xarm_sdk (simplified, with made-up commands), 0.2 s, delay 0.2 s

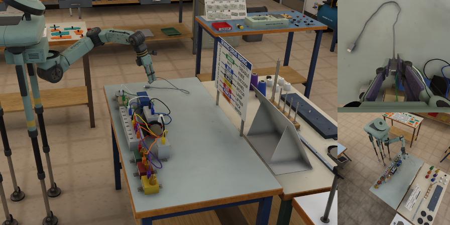R 794 -75 142, 30 -5 -95, 33 -93 15, 18. Base. Camera 552 -2125 1060, 15 86 -49, 99 -16 1
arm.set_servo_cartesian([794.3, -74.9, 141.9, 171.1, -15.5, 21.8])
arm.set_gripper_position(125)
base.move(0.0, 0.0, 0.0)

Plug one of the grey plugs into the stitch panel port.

arm.set_servo_cartesian([776.8, -110.6, 149.9, 168.7, -31.6, 19.5])
arm.set_gripper_position(58)
base.move(0.0, -0.2, 0.0)
